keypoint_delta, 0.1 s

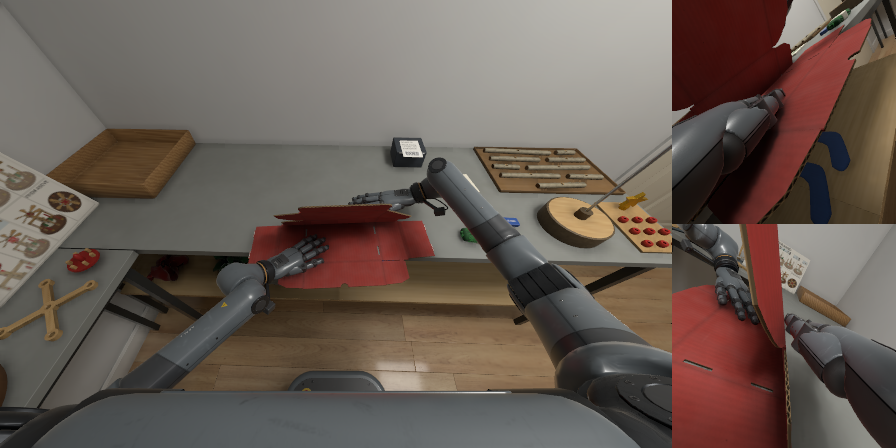R 139 567 464, -34 93 -13, -93 -32 17, 28, tips 56 104 74, 33 143 96, 6 153 101, -22 144 97. L -96 637 325, 29 93 23, -65 37 -67, 29, tips 58 -103 74, 33 -143 96, 6 -154 100, -22 -146 95. Base. Head 0 52. Camera 1370, 0 78 62, 100 0 0

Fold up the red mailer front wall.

R501516491507492463499494470t504499499i500501498m500500500r500499501 L503515504497498491478515472t500500500i499507507m500516515r501511511 B500500500 E500499
